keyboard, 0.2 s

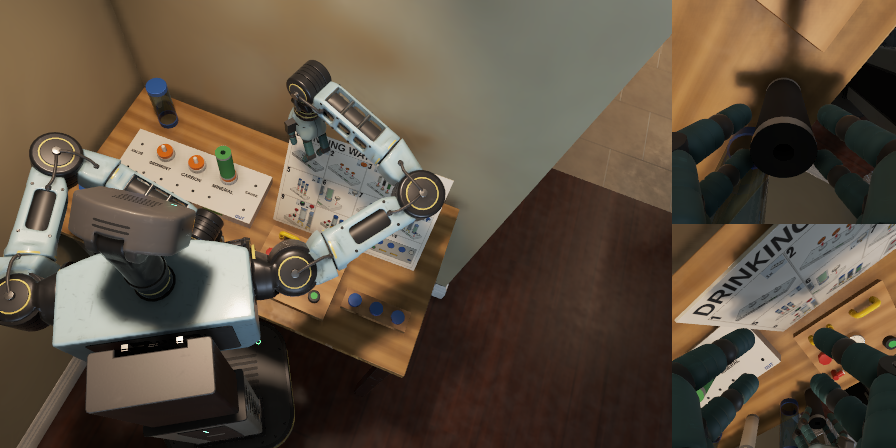R 8 1011 662, 0 100 0, 53 0 -85, 38, tips 19 -27 131, 19 28 131, -19 27 131, -19 -27 131. L -206 1223 437, 0 100 0, 20 0 -98, 44, tips 19 30 131, 19 -30 131, -19 -29 131, -19 30 131. Base. Camera 1322, 7 91 42, 100 -8 0

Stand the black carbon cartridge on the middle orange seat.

R> x1
